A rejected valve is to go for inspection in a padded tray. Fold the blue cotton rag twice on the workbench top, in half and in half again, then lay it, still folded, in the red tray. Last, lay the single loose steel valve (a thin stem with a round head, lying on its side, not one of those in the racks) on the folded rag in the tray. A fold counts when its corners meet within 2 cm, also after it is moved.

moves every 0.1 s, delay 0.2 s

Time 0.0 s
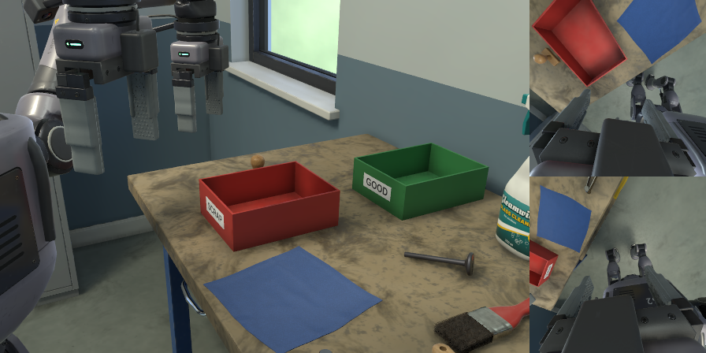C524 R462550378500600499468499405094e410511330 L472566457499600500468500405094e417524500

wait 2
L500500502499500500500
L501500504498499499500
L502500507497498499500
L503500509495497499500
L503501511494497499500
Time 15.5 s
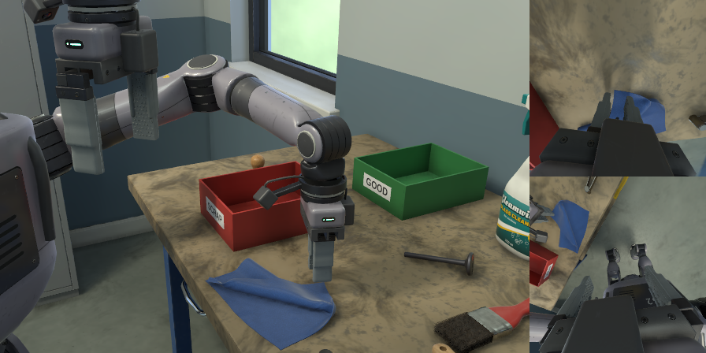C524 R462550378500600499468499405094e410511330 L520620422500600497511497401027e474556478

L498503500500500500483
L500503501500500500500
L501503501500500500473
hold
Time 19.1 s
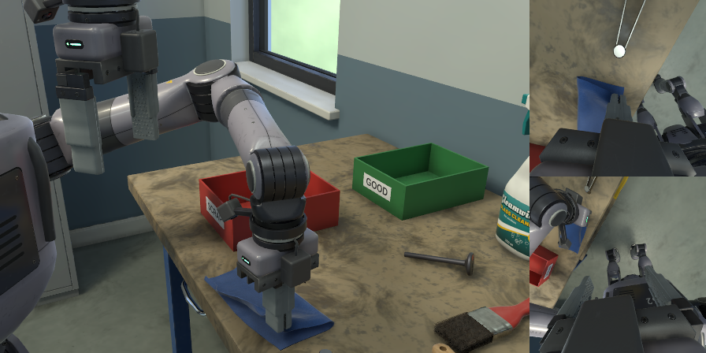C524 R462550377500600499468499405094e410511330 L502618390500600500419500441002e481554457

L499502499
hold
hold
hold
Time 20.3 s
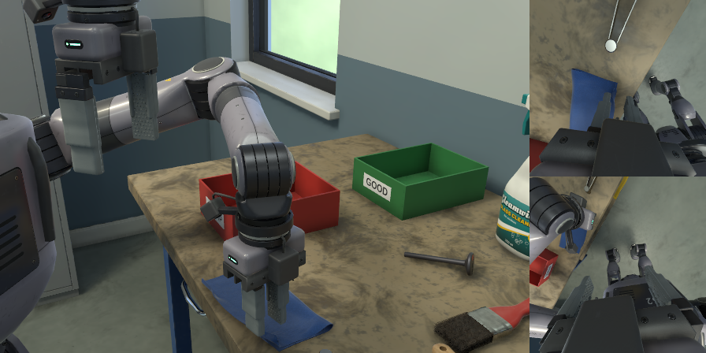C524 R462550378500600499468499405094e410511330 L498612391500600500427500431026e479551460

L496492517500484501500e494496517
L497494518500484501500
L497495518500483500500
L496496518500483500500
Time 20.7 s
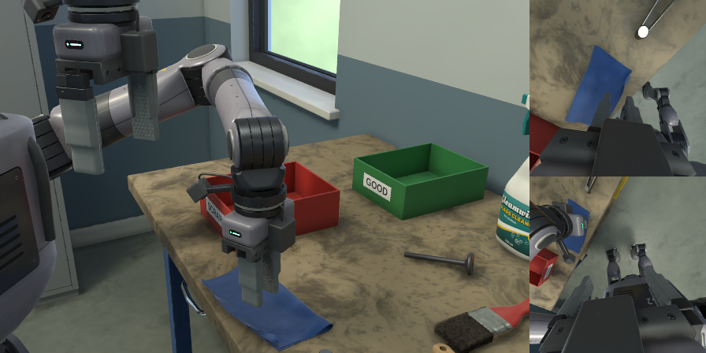C524 R462550378500600499468499405094e410511330 L497608399500600500447500415026e476548468

L497496518500483500500
L497496517500483500500
L497497516500484500500
L497498516500484501500
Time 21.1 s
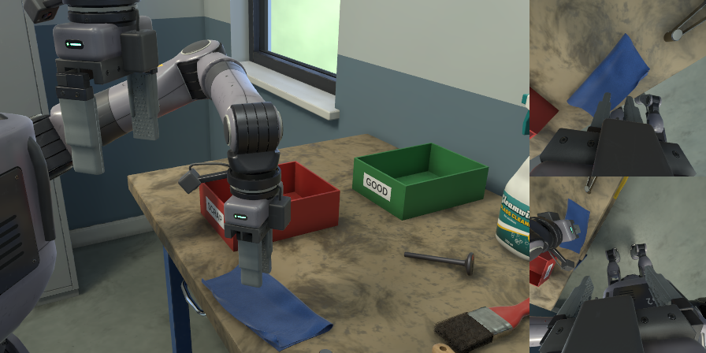C524 R462550378500600499468499405094e410511330 L495606408500600500475500403026e473548475

L497499517500483501500e492498513
L497499516500483500500
L497499515500483500500
L497500515500483500500
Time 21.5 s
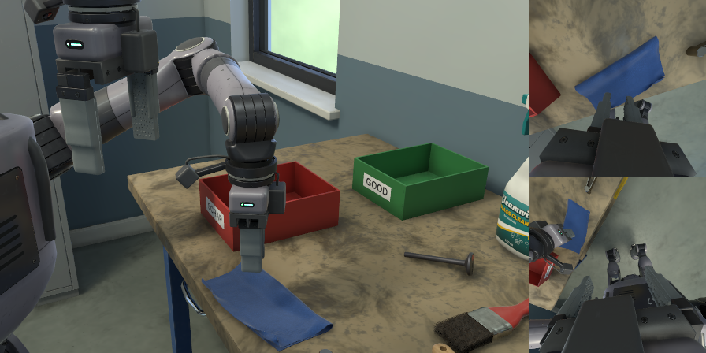C524 R462550378500600499468499405094e410511330 L494606414500600499497499400026e469548482

L497500515500484500500
L497501515500484500500
L497501514500483500500
L497501514500483500500
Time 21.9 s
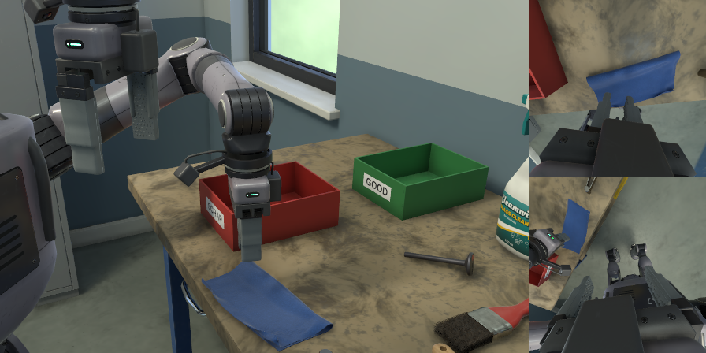C524 R462550378500600499468499405094e410511330 L492606421500600499523499403026e466549488

L497501514500483500500
L497502514501484500500e492501510
L498502512501487500500e493500508
L499501509500490501500e495501506
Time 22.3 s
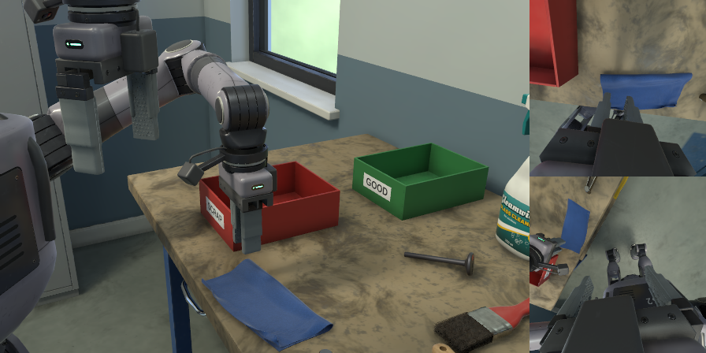C524 R462550378500600499468499405094e410511330 L491606427500600500548500412026e462551493

L499500506500493501500
L499500503500496500500
L499500502500497500500
L500500502
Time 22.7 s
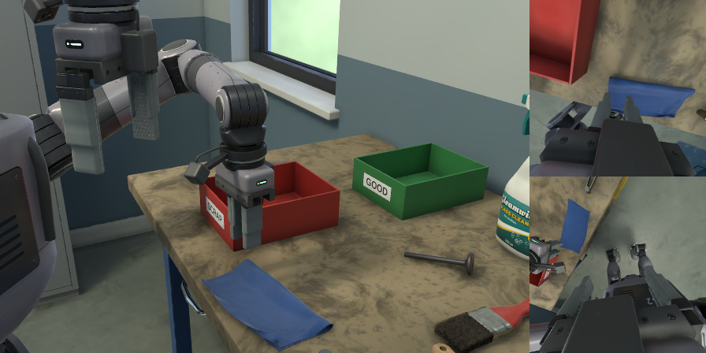C524 R462550378500600499468499405094e410511330 L490607430500600500558500418026e461551495

L500500501500499500500
hold
hold
L499512500498500498503
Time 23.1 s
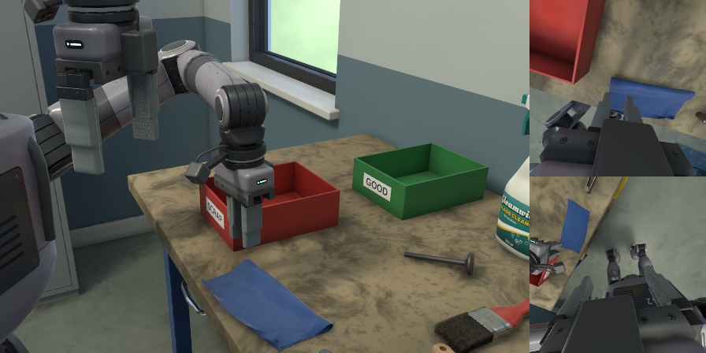C524 R462550378500600499468499405094e410511330 L490607430500600500559500419026e460551496

L498523501496499497500
L497527503497498498500
L496527504498499499500
L497524504499500499500
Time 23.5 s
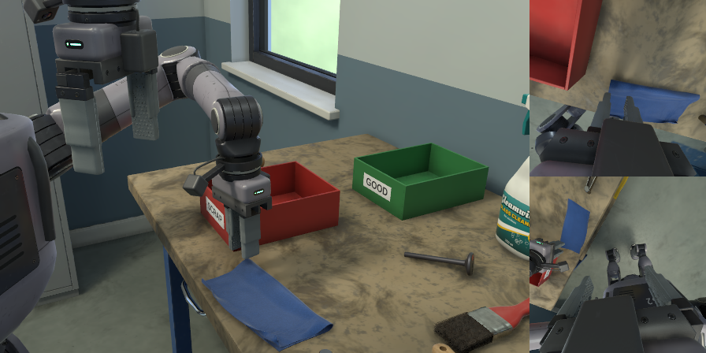C524 R462550378500600499468499405094e410511330 L490615431503600496561496421029e459556498

L497519504500500499492
L498510502500500500500
L499503500500500500484
L500502498
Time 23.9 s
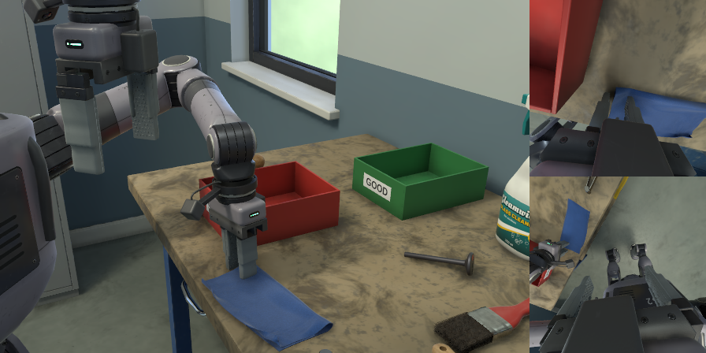C524 R462550378500600499468499405094e410511330 L488622432504600496560494421029e458559500

L501502497500500500479
L502502495
L503502494499499500470
L504502494
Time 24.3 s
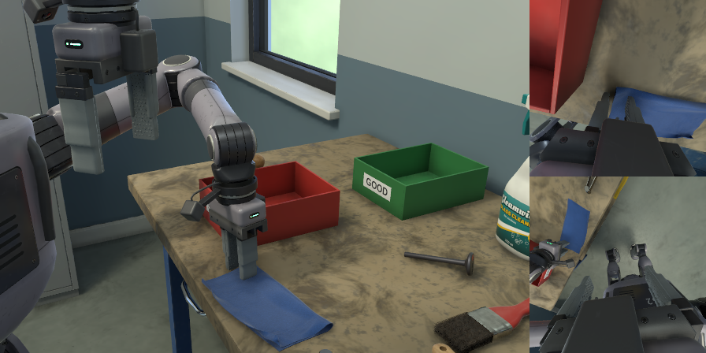C524 R461550378500600499468499405094e410511330 L489622432504600496560495420026e459559499

L502502498
L502502498
hold
hold
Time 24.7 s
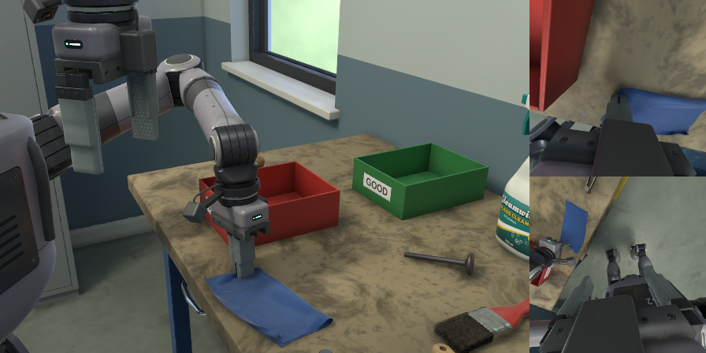C524 R461550378500600499468499405094e410511330 L490622430504600495561494421003e460558498

hold
L502495499
L503487497e501491496
L504479495501501501500
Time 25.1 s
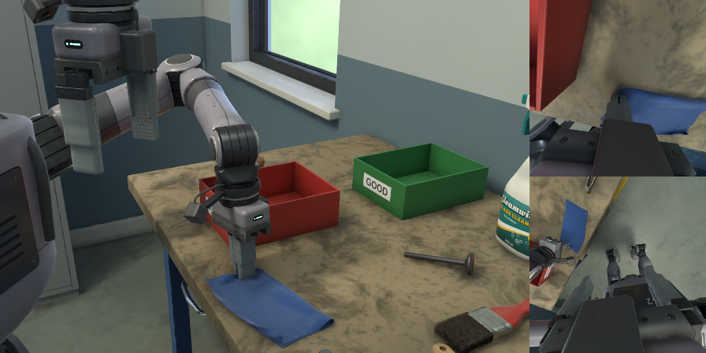C524 R462550378500600499468499405094e410511330 L490621430504600495561494421003e461558498

L504476494
L504482494
L504489495
L503494497
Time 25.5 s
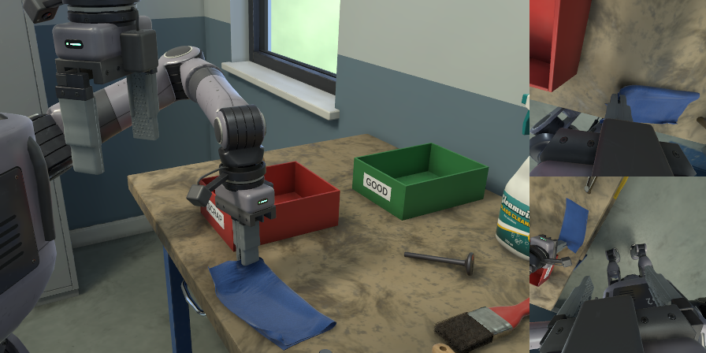C524 R462550378500600499468499405094e410511330 L492613427503600496561495421003e462553495

L502496499
L501497499
hold
hold
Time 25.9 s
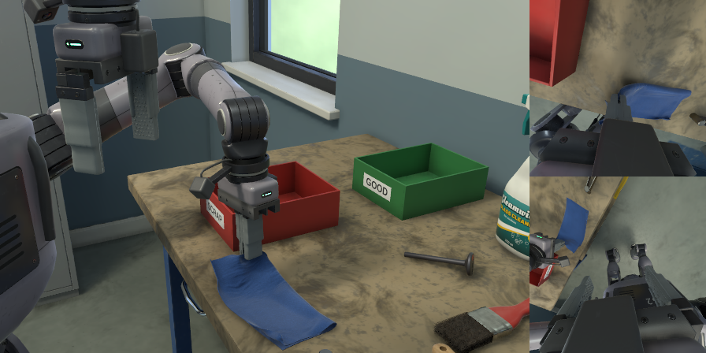C524 R462550378500600499468499405094e410511330 L493611426503600496561495421003e462552494

hold
hold
hold
hold
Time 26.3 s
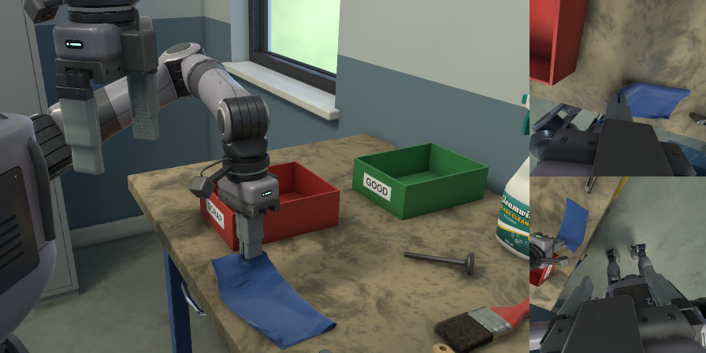C524 R462550378500600499468499405094e410511330 L493611426503600496561495421003e462552494

hold
L497505504
L494511508
L492516510
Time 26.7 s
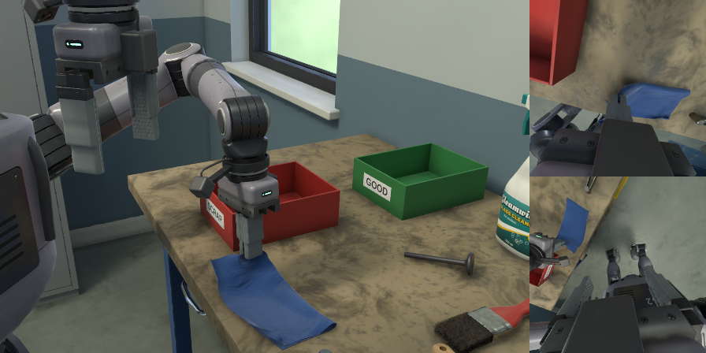C524 R462550377500600499468499405094e410511330 L492611427503600496560495421003e462553495

L493517510
L494515508501500501500
L496512505501500501519
L498507502
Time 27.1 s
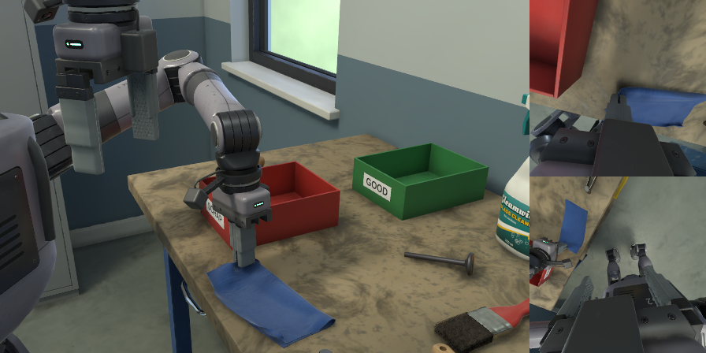C524 R462550378500600499468499405094e410511330 L489619431502600497561496421003e460557498

L500501501500500500539
L500498500
hold
hold
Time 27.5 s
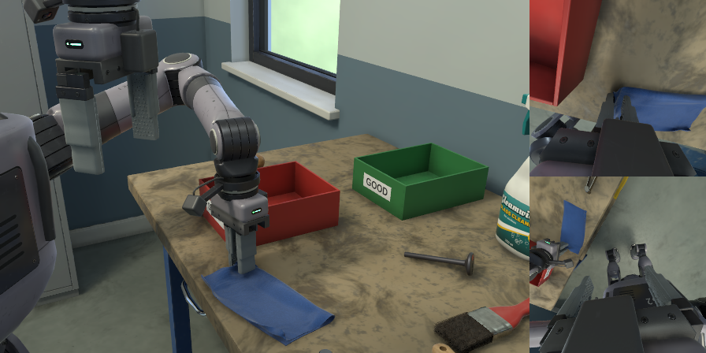C524 R462550378500600499468499405094e410511330 L489620431502600497561496421042e460558499

hold
L499507503500500500494
L497513505500500500484
L497510503
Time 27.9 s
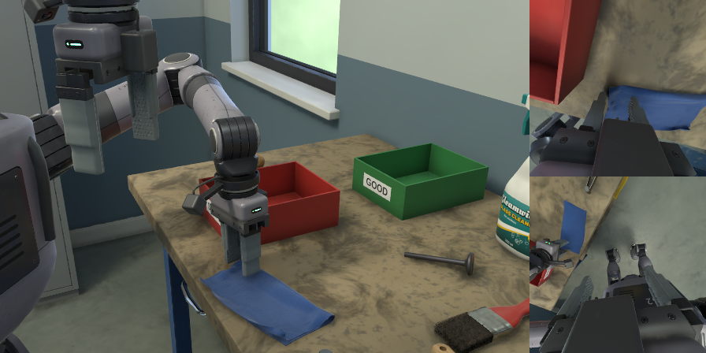C524 R462550377500600499468499405094e410511330 L489621432502600497561496421042e459558499

L499503500500500499475
L501503498
L502503497500500501491e503495496
L503503496
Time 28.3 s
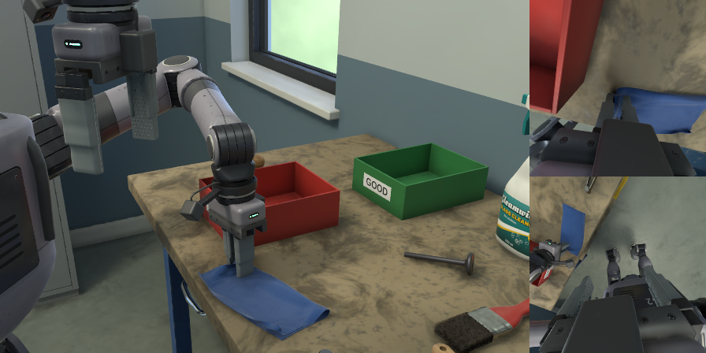C524 R462550377500600499468499405094e410511330 L488622432503600497561495421016e459559500

L503503496
L503503496
L503503496
L503503497
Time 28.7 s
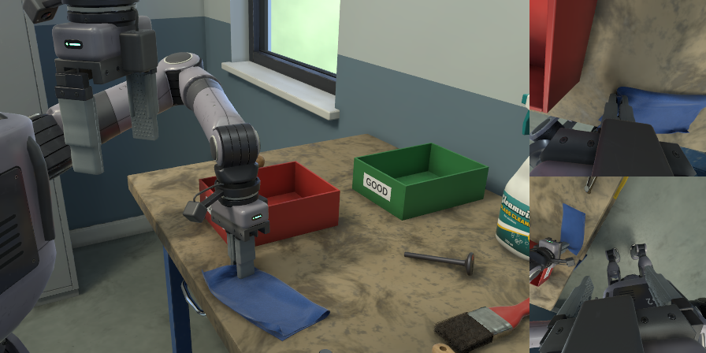C524 R461550378500600499468499405094e410511330 L489622430503600496561495421008e460557498

L502503498
hold
hold
L502491498
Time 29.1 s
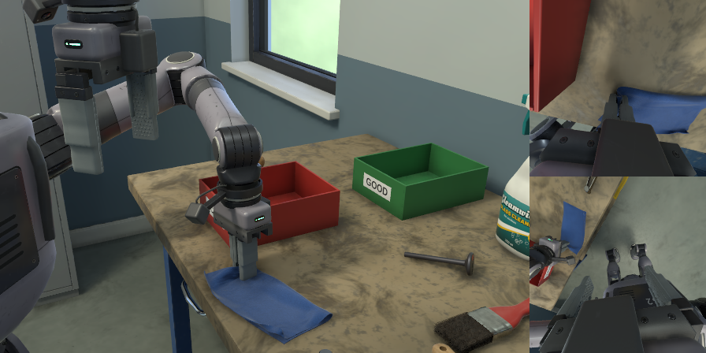C524 R461550378500600499468499405094e410511330 L490622430503600496561496421008e461557497

L505478495
L509469491501500500500
L512466487502500501500
L518470482
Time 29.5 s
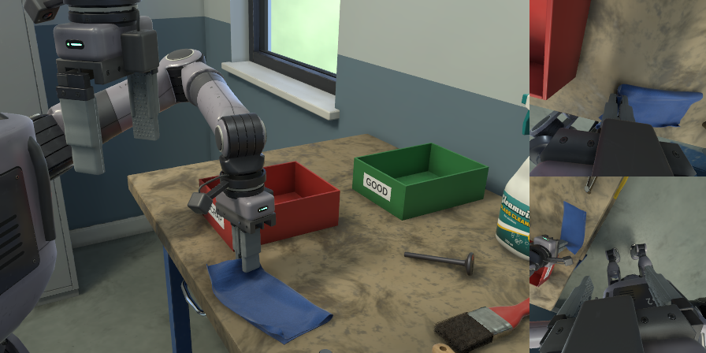C524 R462550378500600499468499405094e410511330 L492614427502600497561496421008e462554495

L522476478501500501500e514482471
L525487474e516485467
L526497473501500500500
L521506479501500500500
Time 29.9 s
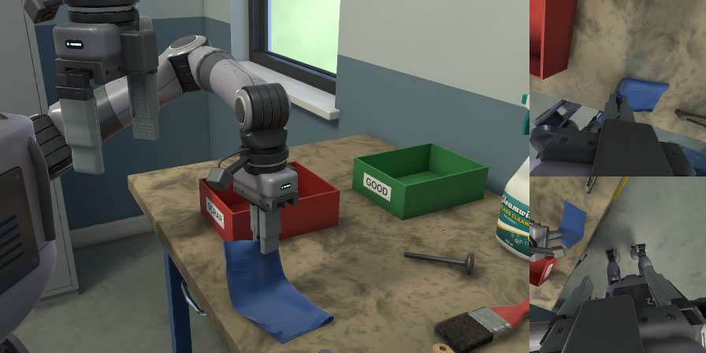C524 R462550378500600499468499405094e410511330 L502604418500600499561499421008e469547483

L515509486
L508506493
L504503497500500500500
L502502499
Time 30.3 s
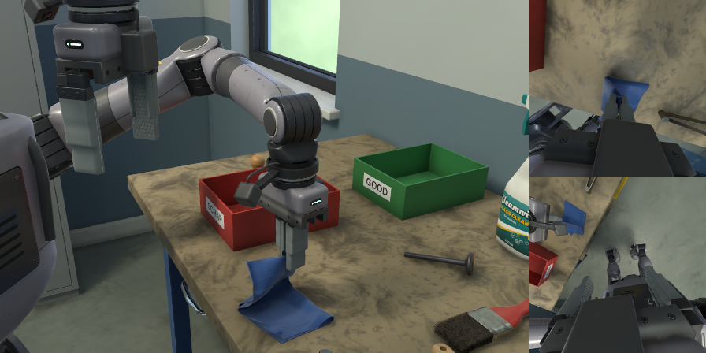C524 R462550378500600499468499405094e410511330 L508606411500600500561500421008e473547474

L501502499
hold
L500500500
hold
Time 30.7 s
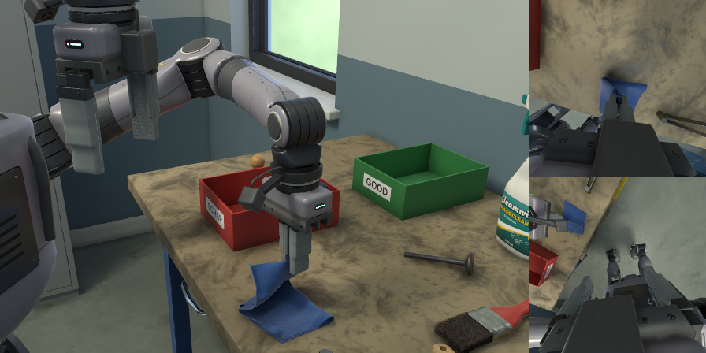C524 R462550378500600499468499405094e410511330 L509607411500600500561500421008e474547473

hold
L502502498505500503500
L503504496510501507500
L504505494513501509500
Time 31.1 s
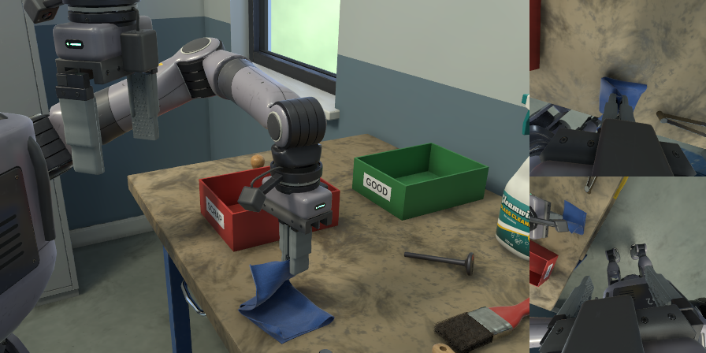C524 R462550378500600499468499405094e410511330 L510607410498600503561503421008e475547471

L504505494513501509500
L503506495512501509500
L503506495512501509500
L503507496513501509500
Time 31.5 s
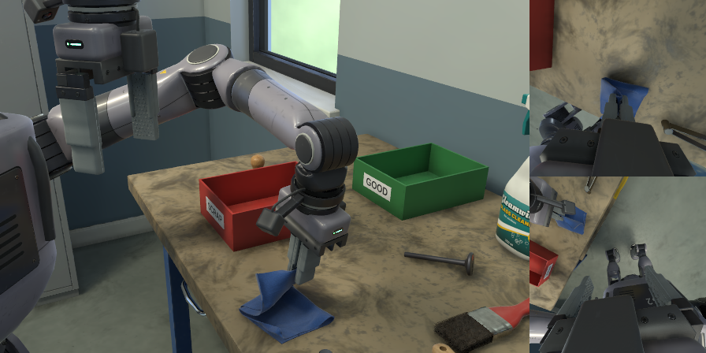C524 R462550378500600499468499405094e410511330 L511609408484596522557527422008e479549455

L503508496513500509500
L502509497513500509500
L502510497512500508500
L502509498510500507500e497516465
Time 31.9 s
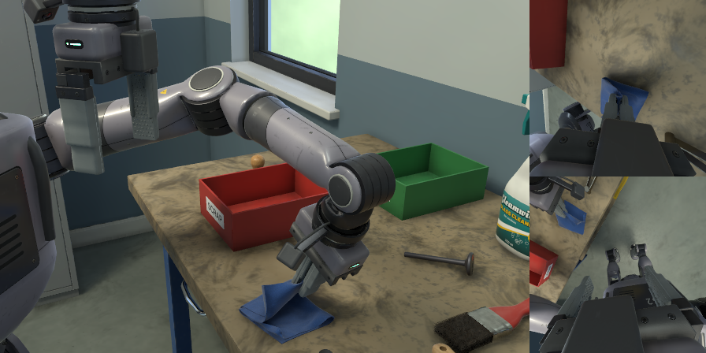C524 R462550378500600499468499405094e410511330 L513613406469585542550552431008e481555437

L501507499508500505500e495510471
L501504499505500503500e494505479
L500503499503501502500e495501484
L501502500502501501500
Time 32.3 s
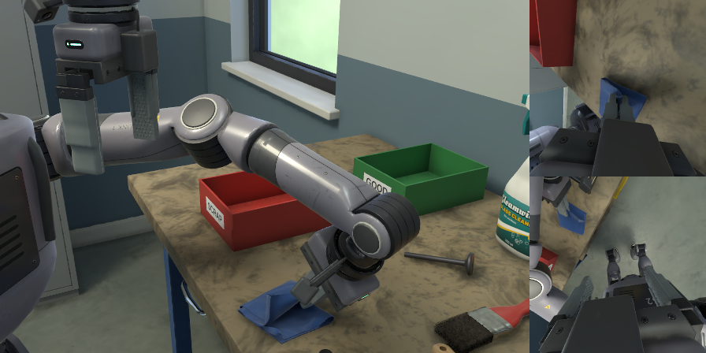C524 R462550377500600499468499405094e410511330 L513616405463578551546563437008e480561424

L501501500e498501491
L500501500501500500500e499500494
Le500499497
hold
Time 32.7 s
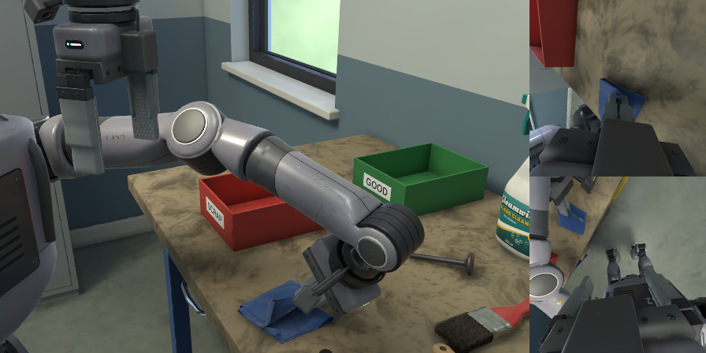C524 R462550378500600499468499405094e410512330 L513617405463577552545564438008e478561420

hold
hold
L501498499500500500518
L502497498499500500500
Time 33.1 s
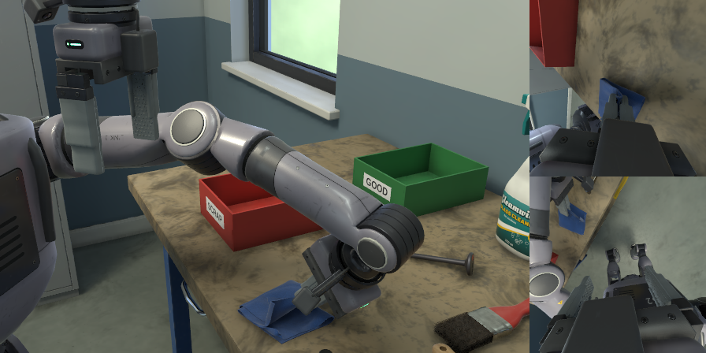C524 R462550378500600499468499405094e410512330 L513617405463577552545564438008e478561420

L503500497494500496500
L503503497488500492500
L505504495485500490500e504478535
L506505492485500489500e504486535
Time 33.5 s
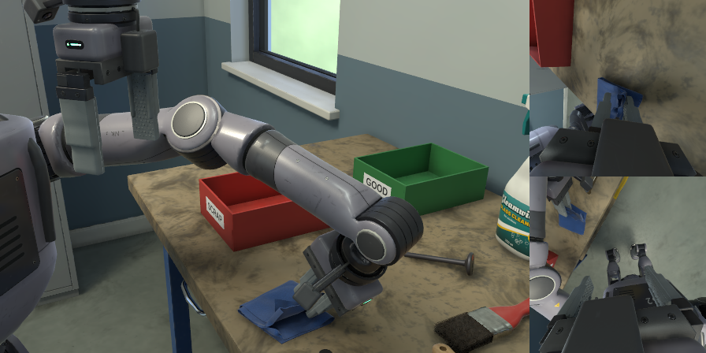C524 R462550377500600499468499405094e410512330 L514617404468583545548556432026e479556425

L507506492485500489500e504492534
L507506492485500490500e503496533
L507505493485500490500
L507504493485500489500
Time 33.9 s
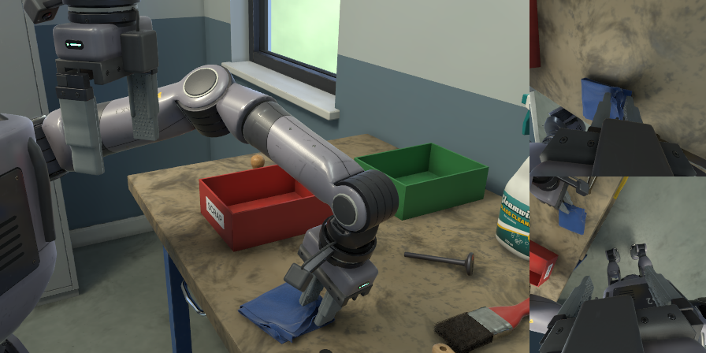C524 R462550378500600499468499405094e410511330 L517619401483595525556530422026e480552440

L506503494485500490500
L504503496486500491500
L502504498491500494500
L501504499
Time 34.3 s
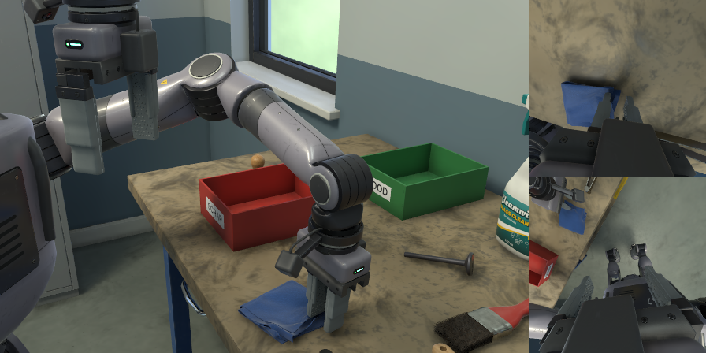C524 R462550378500600499468499405094e410511330 L520621398499600501559501419026e480550454

L501504499
L500502500
L499494500
L499485500
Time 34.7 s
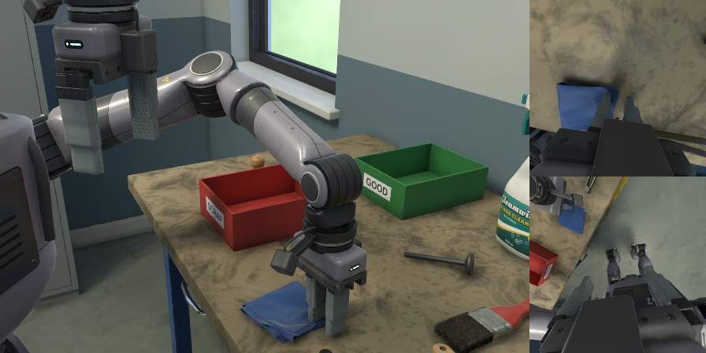C524 R462550378500600499468499405094e410511330 L520621398500600500559500419026e480550455

L500483500
L500486500
L500491500
L500495499
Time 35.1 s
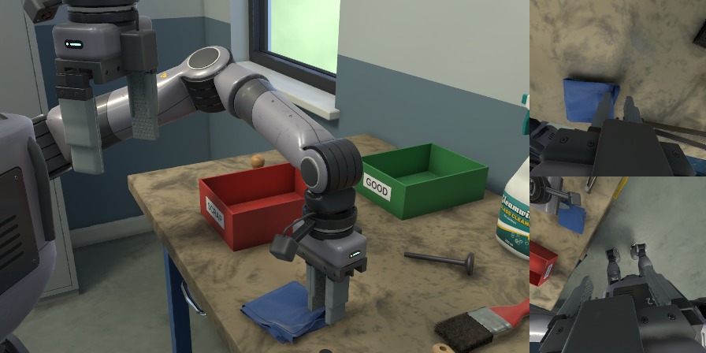C524 R462550378500600499468499405094e410511330 L519615398500600500558500419026e479548456

L499497500
hold
L500500500
hold
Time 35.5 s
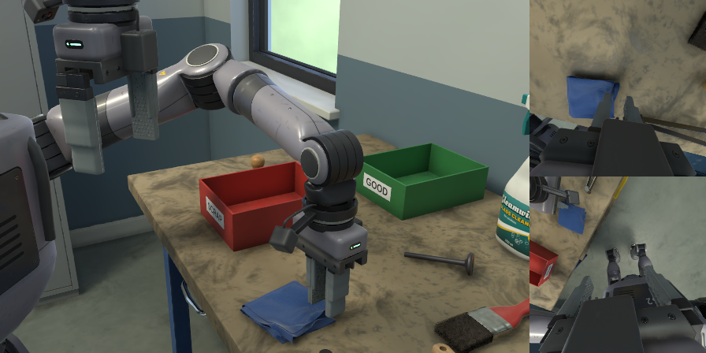C524 R462550378500600499468499405094e410511330 L519614398500600500558500419026e478547456

L500500500
hold
L499500499
L493501494e498495497
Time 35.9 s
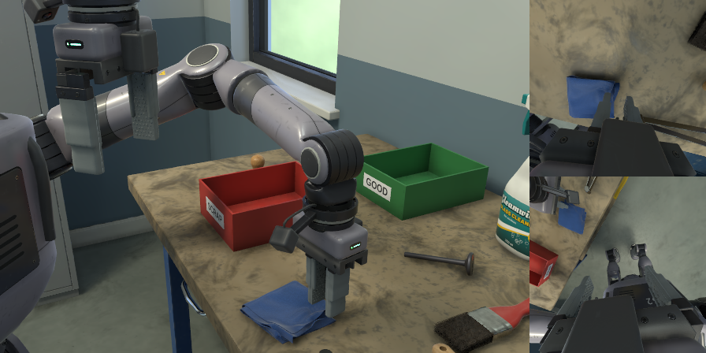C524 R462550378500600499468499405094e410511330 L519614398500600500558500419026e479547456

L486502489
L480503484
L478505482
L484510488
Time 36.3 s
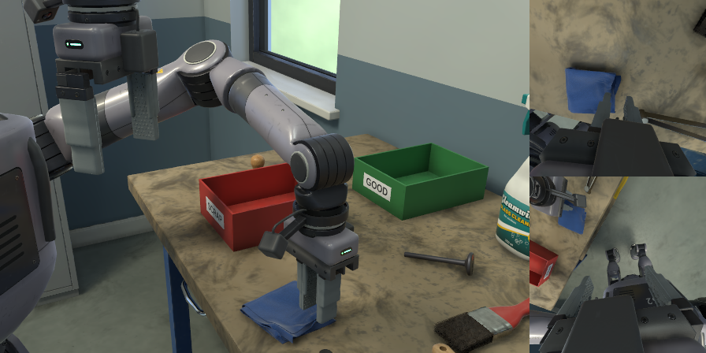C524 R462550378500600499468499405094e410511330 L514615393500600500558500419026e478545454

L493514495
L498512499
L499508500
L498505501
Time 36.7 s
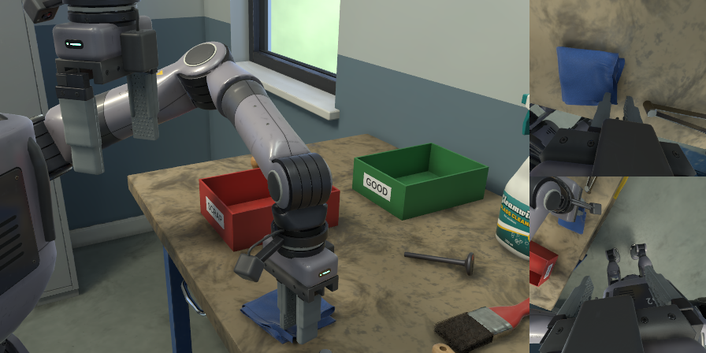C524 R462550378500600499468499405094e410511330 L509620390500600500559500419026e479547452

L496503502
L496503502
L496502502
L498503501
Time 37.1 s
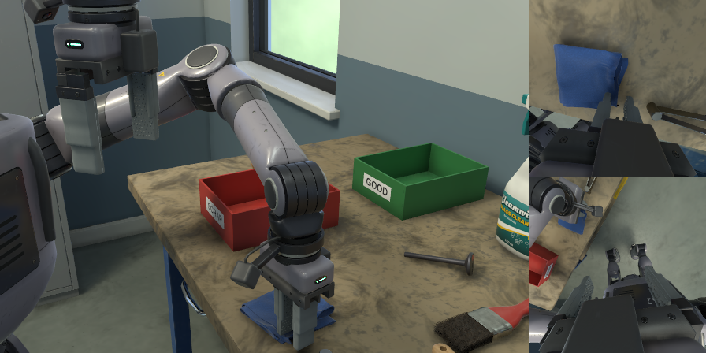C524 R462550378500600499468499405094e410511330 L508621390500600500558500419026e479547453

L499503500
L500503500
L500501501
L500490502e497493501
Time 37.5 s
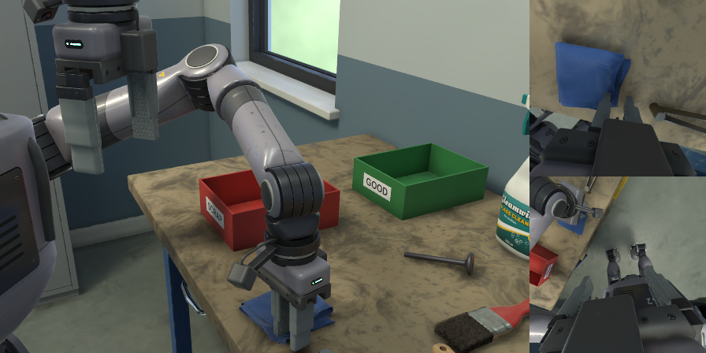C524 R462550378500600499468499405094e410511330 L507622391500600500559500419026e479547454

L501479504e495488504
L501477508
L500483511
L500490509
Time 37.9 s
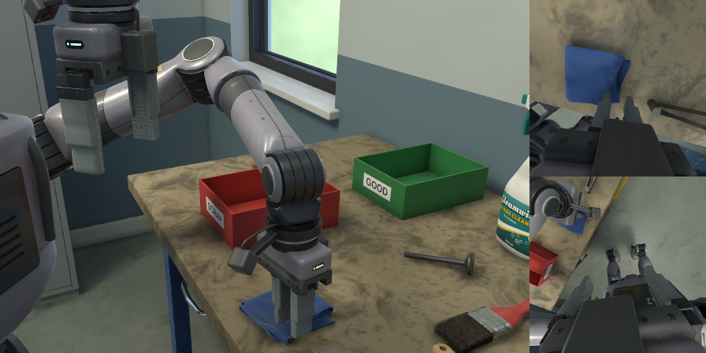C524 R462550378500600499468499405094e410511330 L508614393500600500559500419026e477544456

L500495505
hold
L500499501
hold
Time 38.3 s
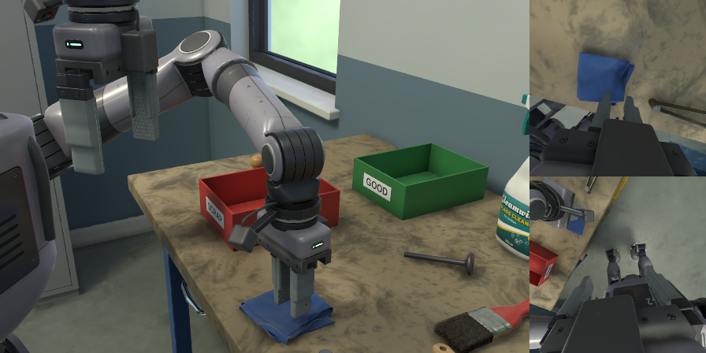C524 R462550378500600499468499405094e410511330 L507612395500600500558500419026e476543458

hold
hold
L511500505
L523500511
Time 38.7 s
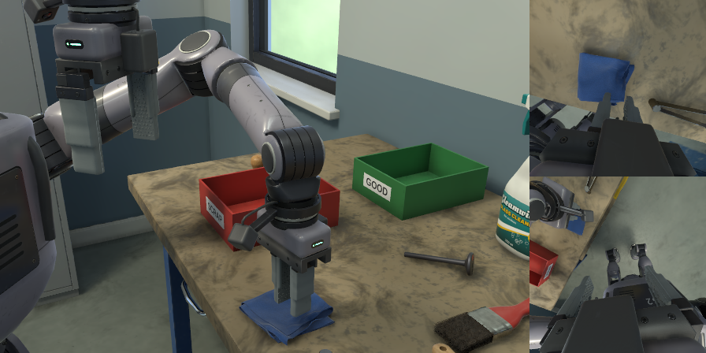C524 R462550378500600499468499405094e410511330 L508612396500600500558500419026e476542458

L533501516
L539503519
L537508518
L530513514
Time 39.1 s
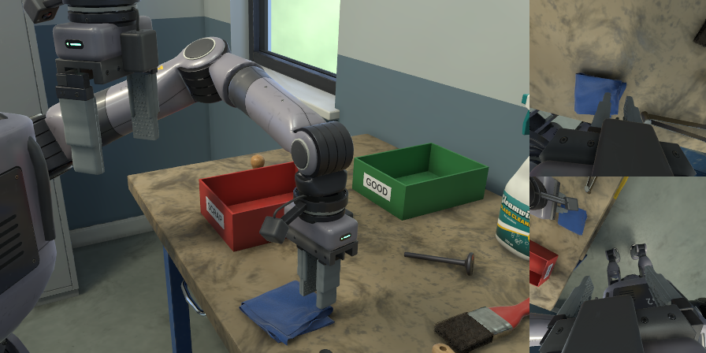C524 R462550378500600499468499405094e410511330 L523613403500600500559500419026e478547458

L517518508e504508493
L505520502e502505496
L498512498e501503499
L495505496e501502500
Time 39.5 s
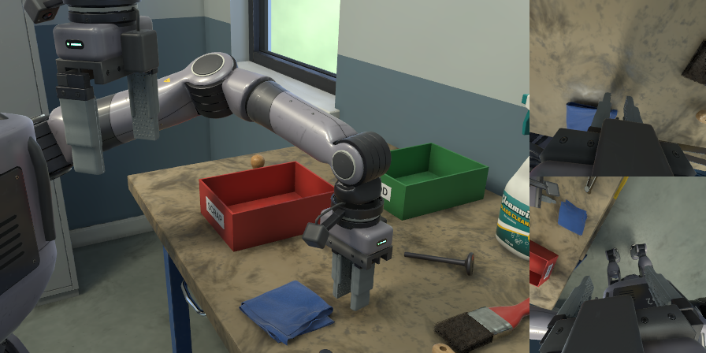C524 R462550377500600499468499405094e410511330 L529620406500600500558500419026e480551456

L495501495
L495500495
L496499495
L497499496
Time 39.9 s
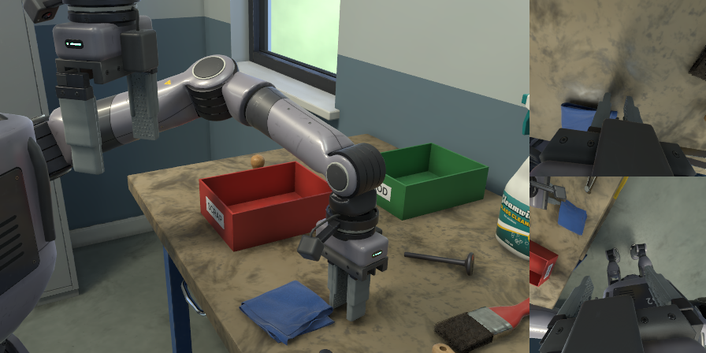C524 R462550378500600499468499405094e410511330 L527621404500600500559500419026e480552456

hold
L500498500
L500488502
L498477505500500500505
